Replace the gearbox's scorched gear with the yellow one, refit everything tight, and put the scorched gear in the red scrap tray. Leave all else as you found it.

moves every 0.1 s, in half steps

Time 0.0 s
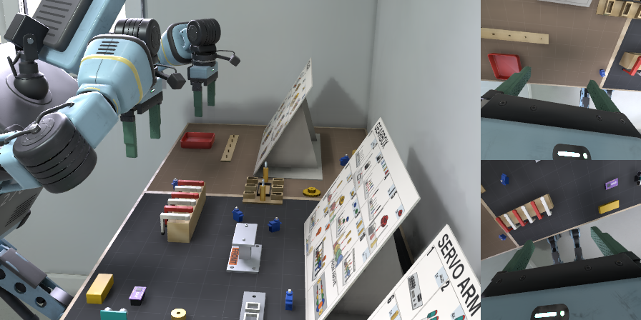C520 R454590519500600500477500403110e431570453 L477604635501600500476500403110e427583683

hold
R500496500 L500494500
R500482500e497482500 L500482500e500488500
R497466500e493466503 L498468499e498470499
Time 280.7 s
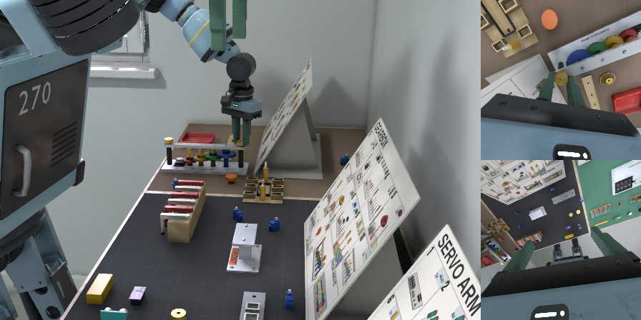C520 R498529462500600500477500403110e460508403 L503626628501600500433500574024e444521635

L497502498500602503500
L496500499499602502500
L496500499499578502500e503496500
L496500499500536503500
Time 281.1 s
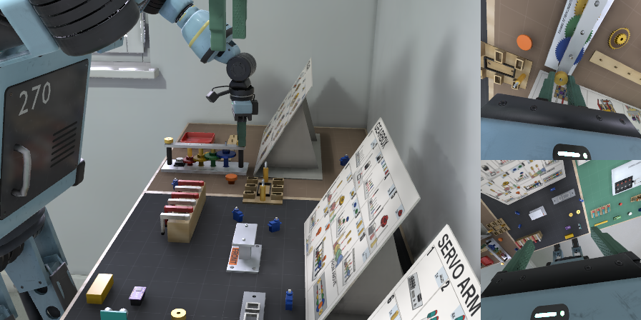C520 R498529462500600500477500403110e460508403 L503626628501600500497500600024e443521635

L496500499500508503500
hold
hold
L496500499499500502515
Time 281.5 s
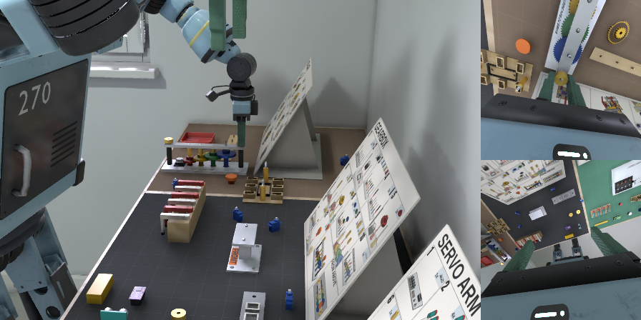C520 R498529462500600500477500403110e460508403 L503626628500600500501500600024e444521635

L496500499499500502510
hold
L499500502
L499500502502476501500
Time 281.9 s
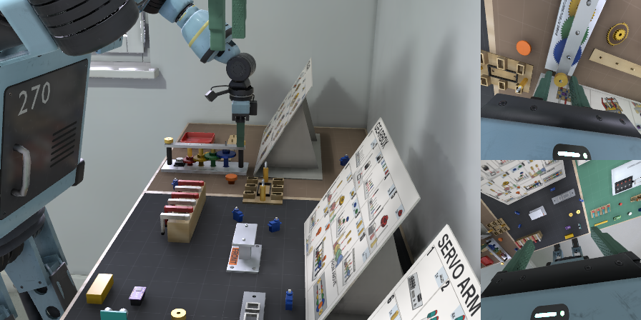C520 R498529462500600500477500403110e460508404 L502626628500600500499500600034e443521635

L500500500502434501500
L500500500501406498500
L500500500501396498500
L500500500500396500500
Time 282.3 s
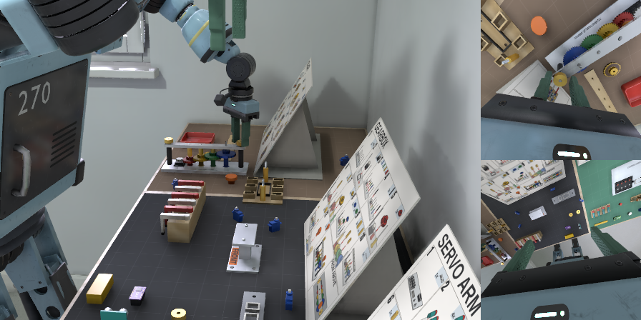C520 R498529462500600500477500403110e460508404 L502626627500600500435500576034e444521635

L500500500500396500500e507494497
L500500500500396500500
L500500500501398498500
L500500500503398500500
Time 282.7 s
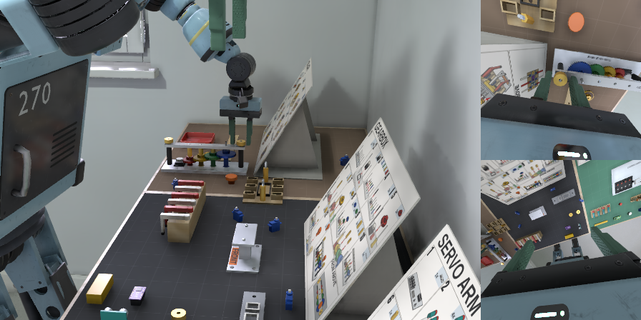C520 R498529462500600500477500403110e460508403 L502626628500600500400500508034e445520635

L500500500502396501500
L500500500500396500500e507496497
L500500500500396500500
L500500500500396500500
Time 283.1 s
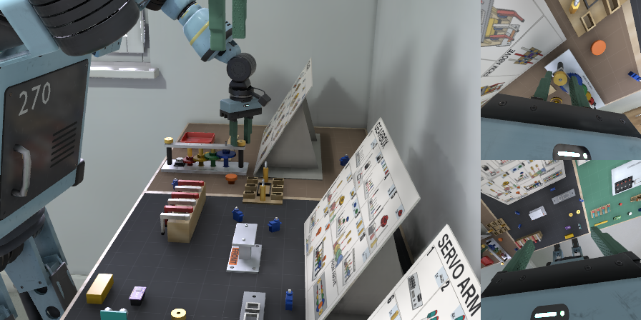C520 R498529462500600500477500403110e460508404 L502626628499600500424499435034e446519634

L500500500501396498500e509488494
L500500500501396498500
L500500500500396500500
L503498500500420500500
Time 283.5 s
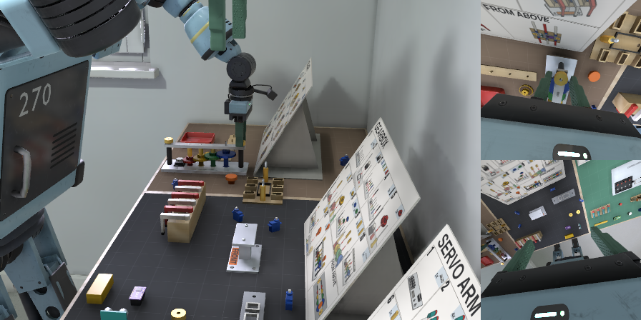C520 R498529462500600500477500403110e461509403 L502626628500600500491500400034e447517633

L500500500500462500500
hold
hold
L500500500500500500479
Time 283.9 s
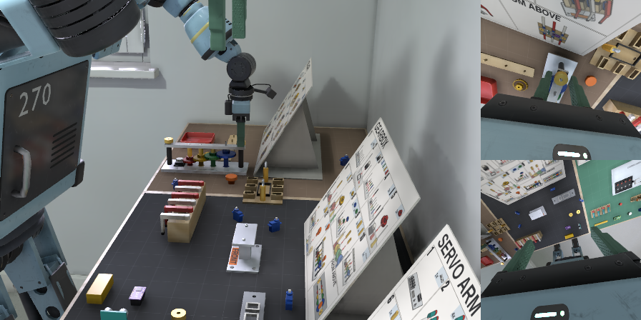C520 R498529462500600500477500403110e461509403 L502626628500600500500500400033e447517633

hold
hold
hold
L500500500500508500500
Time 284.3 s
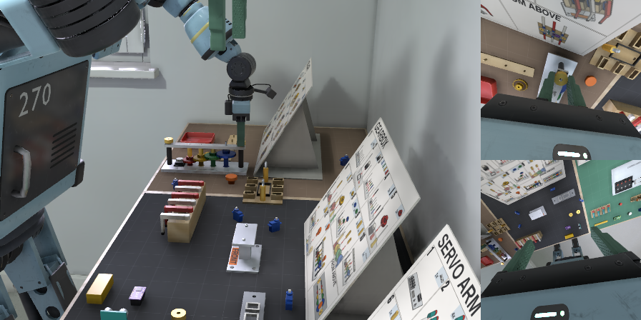C520 R498529462500600500477500403110e461509403 L502626628500600500499500400024e447517633

L500500500500544500500e500500500
L500500500500582500500
L500500500500598500500
L498500499499600502500
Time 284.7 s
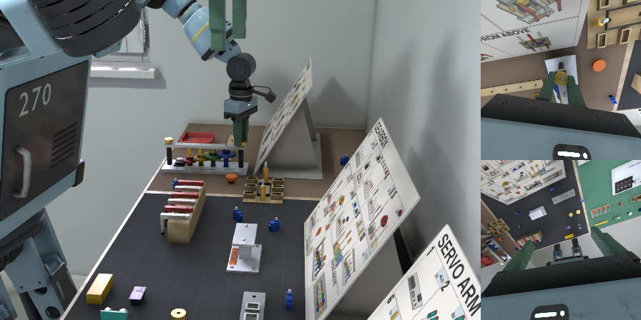C520 R498529462500600500477500403110e461509403 L502626628500600500443500418024e446518634

L498500499499602502500e495508504
L498502499499602502500
L498502499499602502500
L498502499499602502500
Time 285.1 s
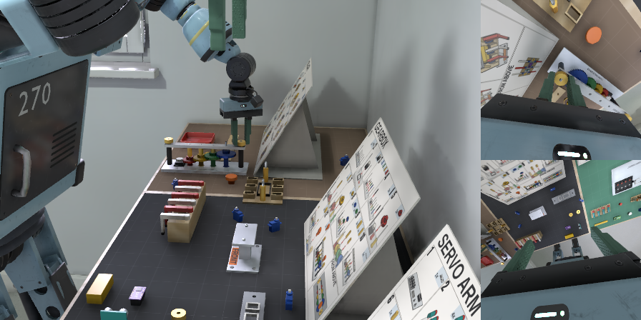C520 R498529462500600500477500403110e460509403 L502626628501600500402501481024e445520635

L497502498499600502500e499504502
L497502498499600502500
L497502498499602502500
L497502498500596503500
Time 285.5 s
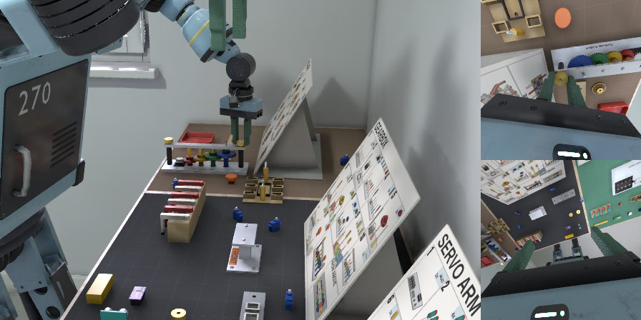C520 R498529462500600500477500403110e460508404 L503626628501600500415501553024e444520635

L497502498500560503500
L497502498499524502500
hold
hold
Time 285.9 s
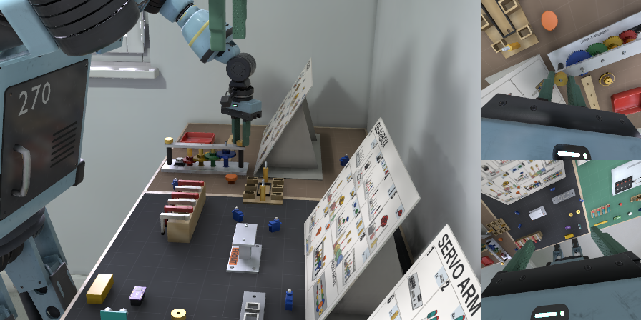C520 R498529462500600500477500403110e460508403 L502626627500600500426500567025e444521635

L497502500499502502515
L497502500499502502512
L500500500
hold
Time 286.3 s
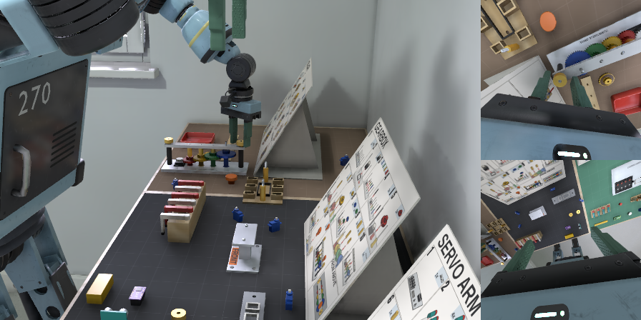C520 R498529462500600500477500403110e460508403 L502626627500600500426500568040e444521635

L502496501500498500500
L500486500500490500500
L500476497501480498514
L496474482501472498511e507460490
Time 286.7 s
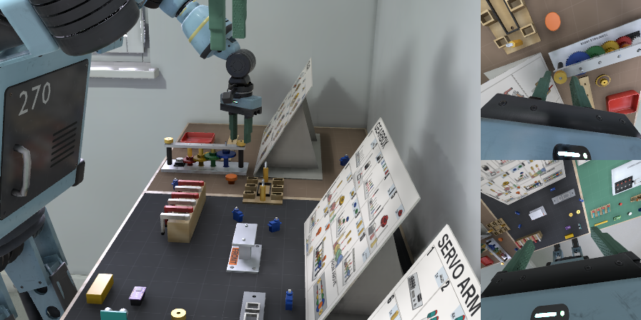C520 R498529462500600500477500403110e460508404 L502623627501600500420500560045e444518635

L491480464502466501500e510466490
L483490438499462502500e513474489
L480498419500462500500
L478512418500462500500
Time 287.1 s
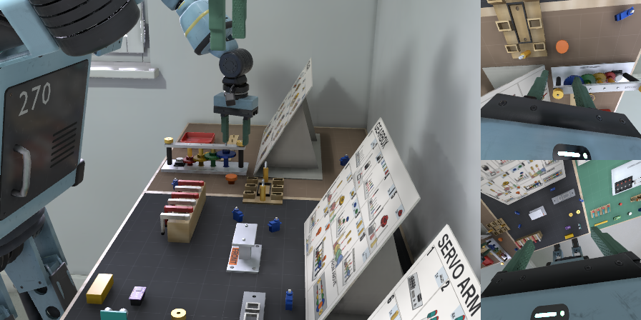C520 R498529462500600500477500403110e460508404 L498621612500600500406500535047e447512633

L482524430500462500500
L487546456500462500500
L495564479500462500500
L497556493500466500500
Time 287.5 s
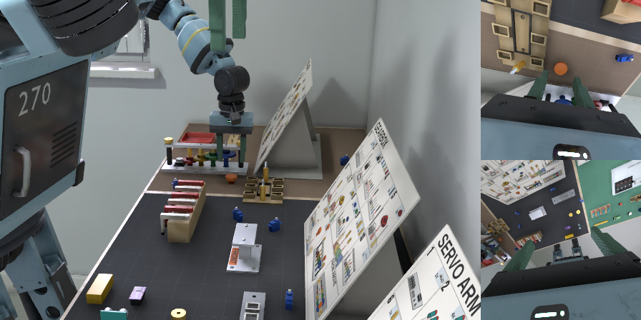C520 R498529462500600500477500403110e460509403 L496632604499600500400499507047e446525635

L497538500500474500500e458592514
L500518500
L501506498500496500500
hold
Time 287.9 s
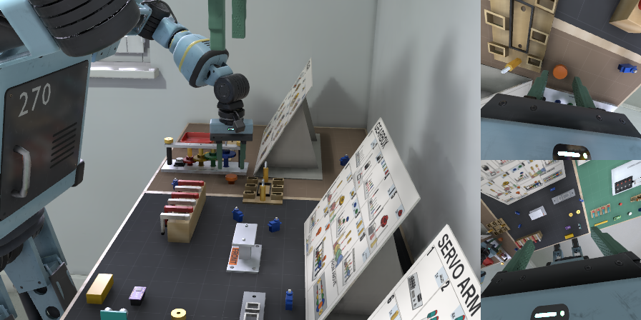C520 R498529462500600500477500403110e461509403 L496635604500600500400500498047e440539637

hold
hold
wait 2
L502508501500484500500
L502518501500468500500e488532499
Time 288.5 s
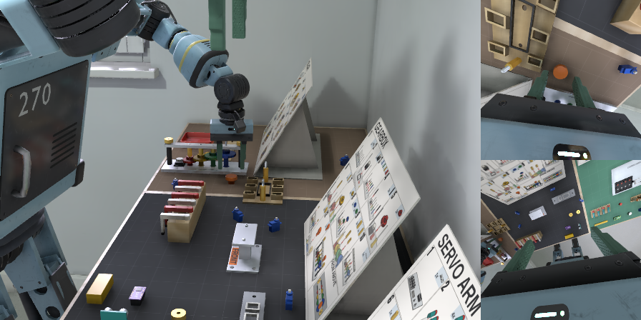C520 R498529462500600500477500403110e461509403 L496636604500600500400500494047e439541637

L500522500500464500500e490534497
L502518501501462498500e488534496
L499512502501452498500
L499506502500448500500
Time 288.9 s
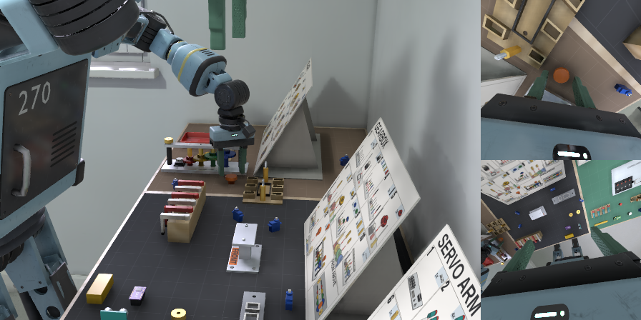C520 R498529462500600500477500403110e460508404 L496639604500600500407500463047e436548636

L500508500500466500500
L501512498500488500500
L498516499
L500514500
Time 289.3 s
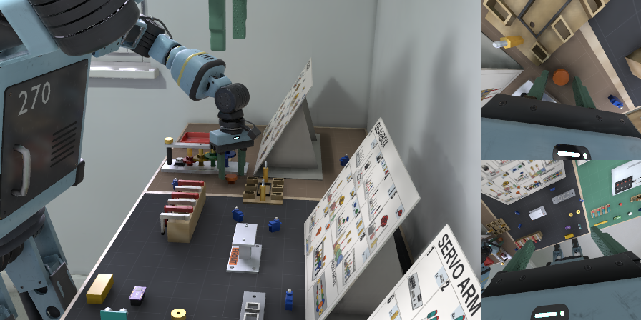C520 R498529462500600500477500403110e460508403 L496642604500600500414500449047e435551636

L500508500
hold
L500500500
L500500500500500500472
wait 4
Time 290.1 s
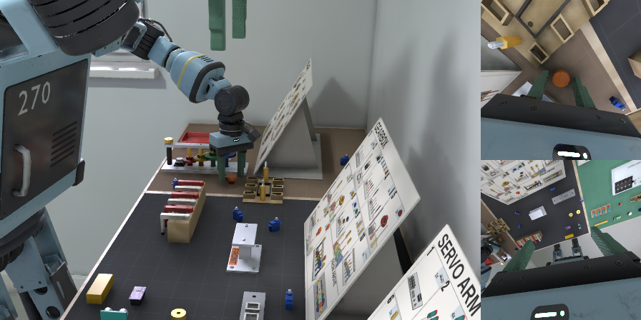C520 R498529462500600500477500403110e460508403 L496643604500600500414500449047e435553635

hold
hold
hold
L500494500
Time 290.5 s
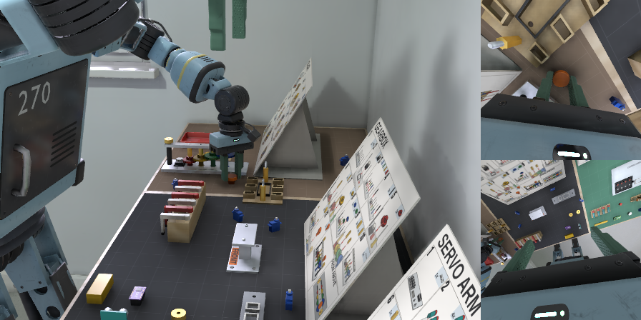C520 R498529462500600500477500403110e460508404 L496643604500600500414500449030e435553635

L500482500
L502470501500496500500
L500462503500492500500
L501458498500490500500e532414503
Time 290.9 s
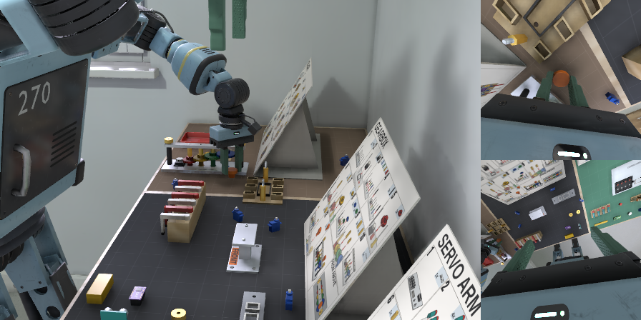C520 R498529462500600500477500403110e460508404 L496637605500600500415500447030e437544637

L501456496500488500500e557378489
Re501502498 L500442507500482500500e561352477
L497430518499474502500e538362471
L495424538500466500500e506384475
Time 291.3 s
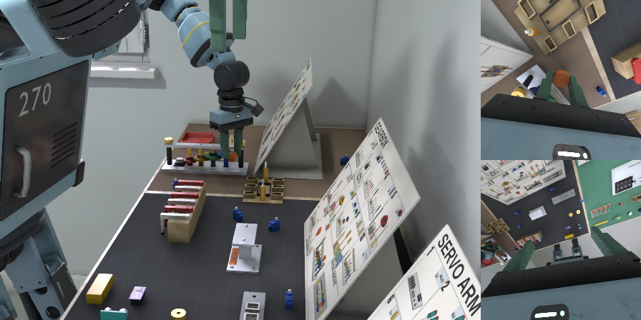C520 R498529462500600500477500403110e460509403 L496625606500600500424500436030e448516633

L486438564500464500500e487412481
L481458580500462500500
L485472583500462500500
L486486571500466500500
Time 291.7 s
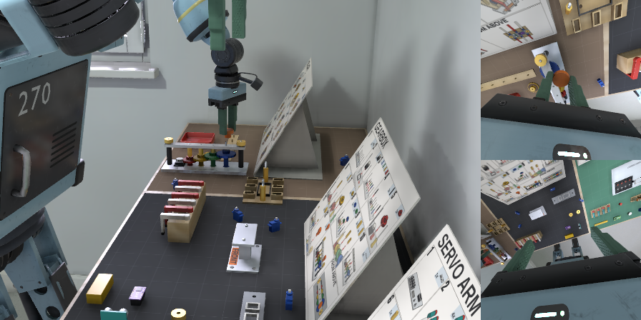C520 R498529462500600500477500403110e460508403 L493615622500600500445500417030e443501630

L490492547500472500500
L494496525500464500500
L497498510502440501500
L499500502502438501500
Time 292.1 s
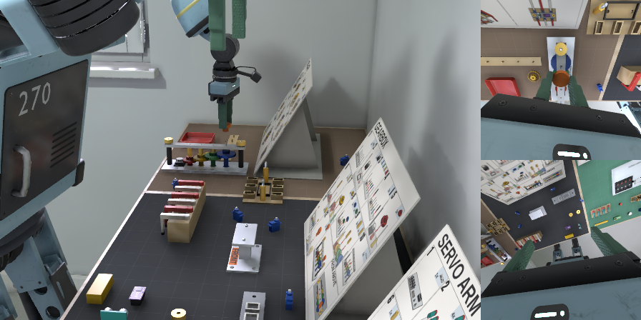C520 R498529462500600500477500403110e460508403 L491613629500600500475500403030e442499630

L500500500500466500500e510492493
hold
hold
L501500498500500500500
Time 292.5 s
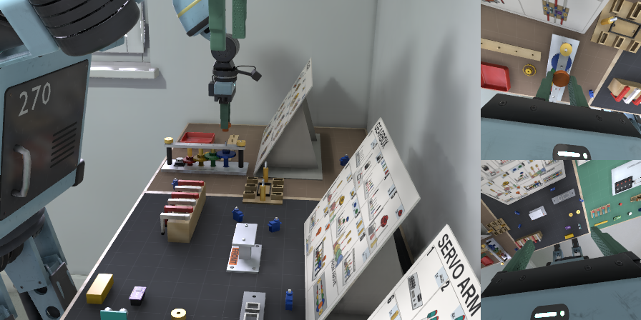C520 R498529462500600500477500403110e460508403 L491613629500600500490500401030e443498629

hold
hold
hold
L500510500
L500520500
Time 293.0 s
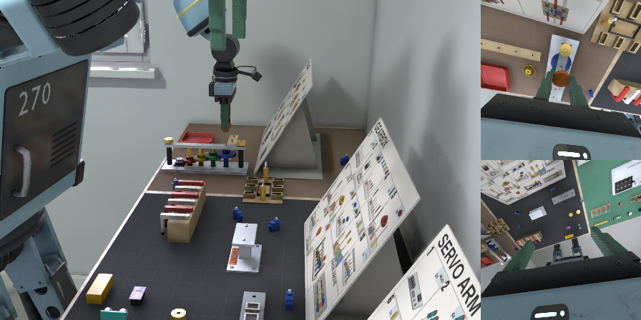C520 R498529462500600500477500403110e460508403 L491614628500600500490500401030e444499629

L500528500
L503532500
L503528500
L500520500
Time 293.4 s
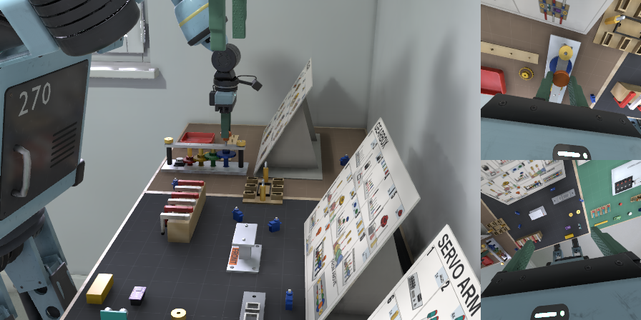C520 R498529462500600500477500403110e460508403 L492621628499600500490500401030e445504631

L500516500
L500516500
L500516500
L501512498
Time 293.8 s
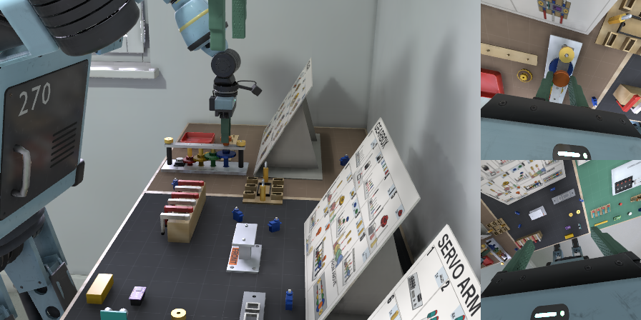C520 R498529462500600500477500403110e460508403 L492624628500600500490500401030e446507632

L500508500
hold
hold
hold
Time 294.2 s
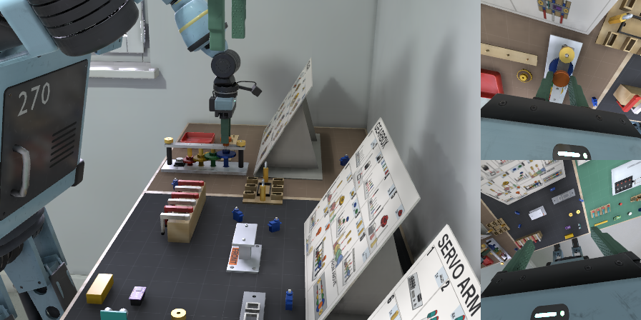C520 R498529462500600500477500403110e460508403 L492624628500600500490500401030e445507632

L501502498
L501498498
hold
L501496498
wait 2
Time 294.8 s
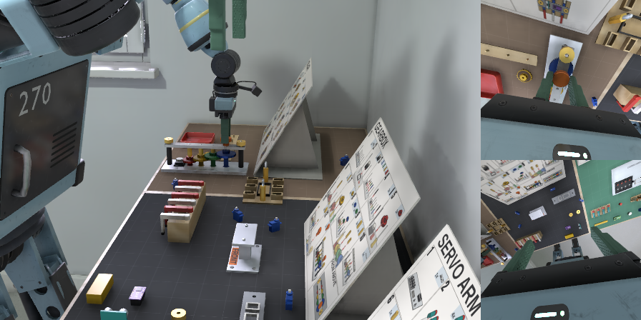C520 R498529462500600500477500403110e460508403 L492624628500600500490500401030e446507632

L501498498
L501500498500500500514
hold
hold
hold
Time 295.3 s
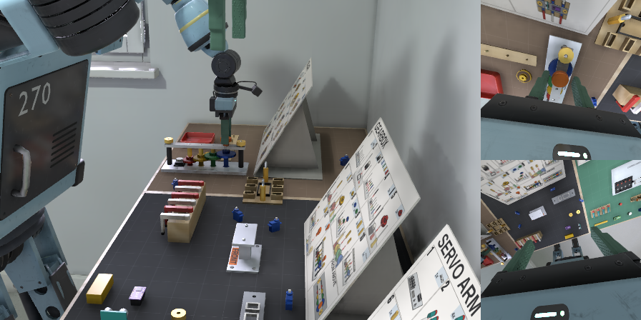C520 R498529462500600500477500403110e460508403 L492624628500600500490500401044e446507632

L499498502
L499490502
L499480502501500498491
L495476511
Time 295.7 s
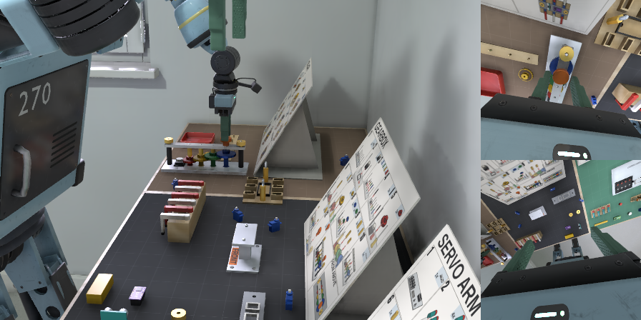C520 R498529462500600500477500403110e460508403 L492621629500600500490500401035e445505631

L487476525
L473486547
L465496566
L459504577
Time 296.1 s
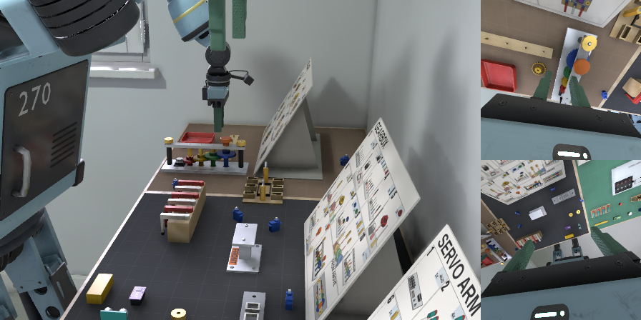C520 R498529462500600500477500403110e460508403 L485619640500600500490500401035e440502632

L457512580
L462532569
L471552553
L481564533
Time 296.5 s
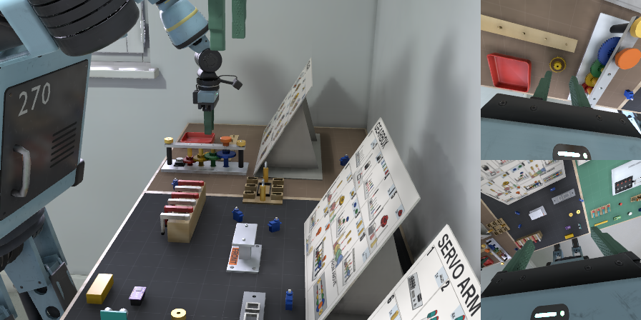C520 R498529462500600500477500403110e460508403 L478627654500600500490500401035e436508635

L491566516
L496552505
L499532502
L500514500
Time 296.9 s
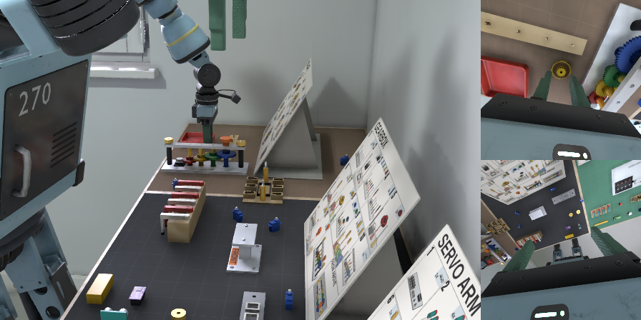C520 R498529462500600500477500403110e460508403 L477637655500600500490500401035e437518637

hold
hold
hold
L500500500499500502500
hold
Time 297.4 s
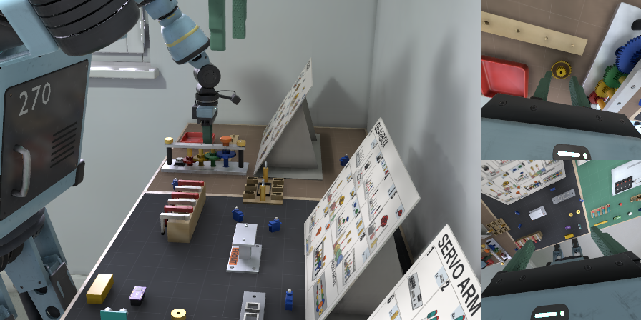C520 R498529462500600500477500403110e460508403 L477637655500600500490500401035e437518637

hold
L502506501
L500514500
L500524500
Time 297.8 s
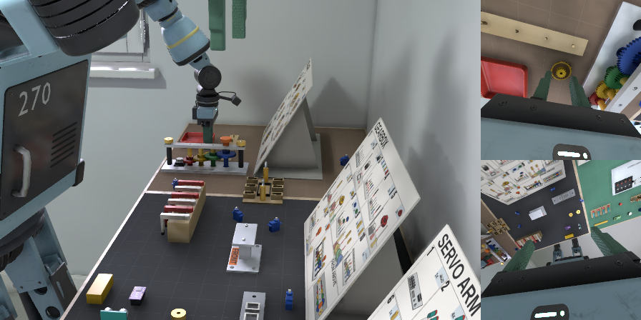C520 R498529462500600500477500403110e460508403 L477639655499600500490500401035e438520637

L500530500
L500526500
L500518500
hold
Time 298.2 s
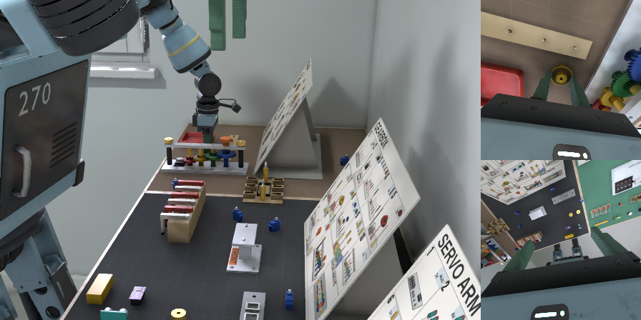C520 R498529462500600500477500403110e460508403 L477644655500600500490500401035e438525638

hold
L499500502
L499500502500500500473
hold
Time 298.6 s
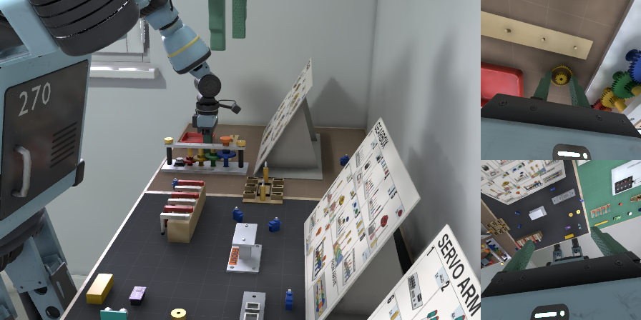C520 R498529462500600500477500403110e460508403 L477644655500600500490500401035e438525638

L500500500
hold
L500494500
L500482500
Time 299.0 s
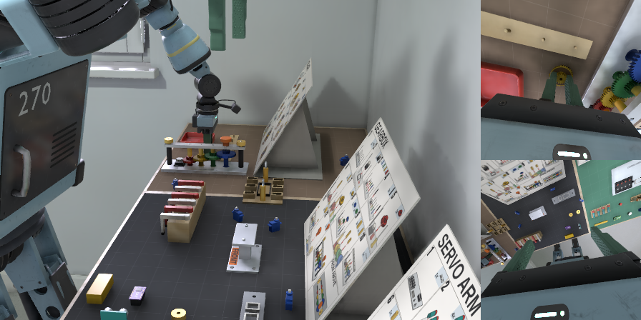C520 R498529462500600500477500403110e460508403 L477644655500600500490500401017e438525638

L501460498
L500436497
L499418502e494426488
L498408506
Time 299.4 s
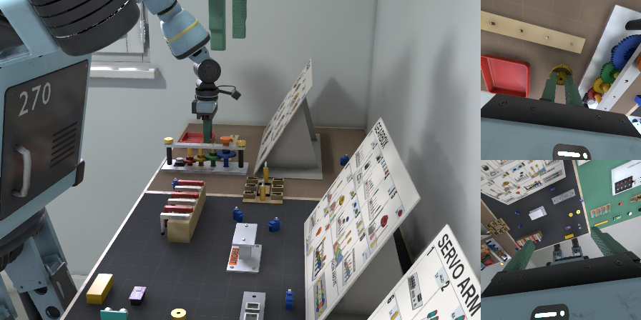C520 R498529462500600500477500403110e460508404 L477633655500600500490500401017e437513636

L495418521
L490440542
L486464549
L490484542
